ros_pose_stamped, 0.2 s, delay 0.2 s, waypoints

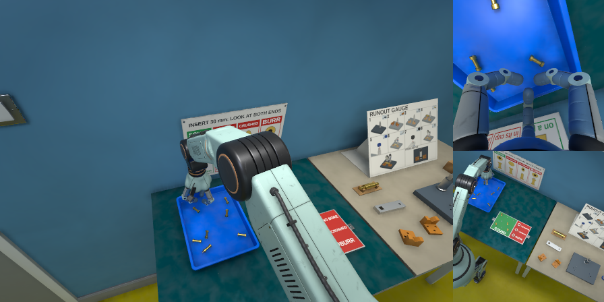R 605 111 51, -1 0 -100, 84 54 -1, 20, tips 0 -18 133, 16 9 132, -16 9 133. Base. Camera 55 184 732, 74 -24 -63, -31 -95 0
pose: {position: {x: 0.6051, y: 0.1111, z: 0.0512}, orientation: {x: -0.480, y: -0.877, z: 0.003, w: 0.003}}
gripper: {position: 0.0197}
thumb: {thumb_x: 0.0000, thumb_y: -0.0178, thumb_z: 0.1326}
index: {index_x: 0.0156, index_y: 0.0087, index_z: 0.1324}
middle: {middle_x: -0.0157, middle_y: 0.0087, middle_z: 0.1328}
base: {forward: 0.0000, left: 0.0000, turn_left: 0.000}

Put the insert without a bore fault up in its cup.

pose: {position: {x: 0.6051, y: 0.1108, z: 0.0505}, orientation: {x: -0.483, y: -0.876, z: 0.004, w: 0.006}}
gripper: {position: 0.0198}
thumb: {thumb_x: 0.0000, thumb_y: -0.0179, thumb_z: 0.1326}
index: {index_x: 0.0158, index_y: 0.0078, index_z: 0.1323}
middle: {middle_x: -0.0159, middle_y: 0.0079, middle_z: 0.1327}
